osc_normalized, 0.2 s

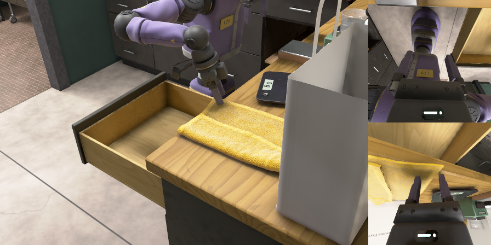R 335 -321 906, 26 19 -95, -59 81 0, 37. L 226 -29 1020, 0 0 -100, 0 -100 0, 68. Camera 975 -1021 1478, -62 54 -57, 69 72 -7

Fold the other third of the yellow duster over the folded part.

[0.006, -0.003, -0.042, 0.000, 0.000, 0.000, -0.09, 0.000, 0.000, 0.000, 0.000, 0.000, 0.000, -1.00]
